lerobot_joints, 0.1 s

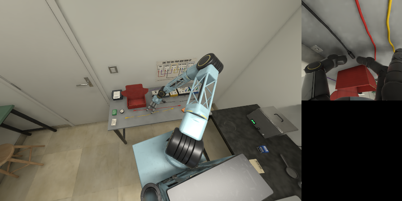R joints 49 71 37 111 105 -14 81, 655 -78 18, 20 32 -93, -76 65 6, 24, tips 0 -25 158, 30 123 159, 0 23 160, -30 122 160. Torso joints 683. Camera 10 179 1026, 56 -20 -80, -33 -94 0
{"j1.pos": 48.7, "j2.pos": 71.3, "j3.pos": 37.2, "j4.pos": 110.8, "j5.pos": 105.0, "j6.pos": -13.5, "j7.pos": 81.5, "grip.pos": 16, "thumb_x.pos": 0.0, "thumb_y.pos": -24.7, "thumb_z.pos": 157.9, "index_x.pos": 30.3, "index_y.pos": 122.9, "index_z.pos": 158.6, "middle_x.pos": 0.0, "middle_y.pos": 22.8, "middle_z.pos": 160.3, "ring_x.pos": -30.3, "ring_y.pos": 121.6, "ring_z.pos": 159.8, "t1.pos": 683.3}

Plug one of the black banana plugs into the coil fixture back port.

{"j1.pos": 48.3, "j2.pos": 71.3, "j3.pos": 36.6, "j4.pos": 110.7, "j5.pos": 104.6, "j6.pos": -13.0, "j7.pos": 81.9, "grip.pos": 16, "thumb_x.pos": 0.0, "thumb_y.pos": -24.8, "thumb_z.pos": 157.8, "index_x.pos": 30.3, "index_y.pos": 125.4, "index_z.pos": 156.2, "middle_x.pos": 0.0, "middle_y.pos": 22.9, "middle_z.pos": 160.5, "ring_x.pos": -30.3, "ring_y.pos": 125.8, "ring_z.pos": 155.6, "t1.pos": 683.4}
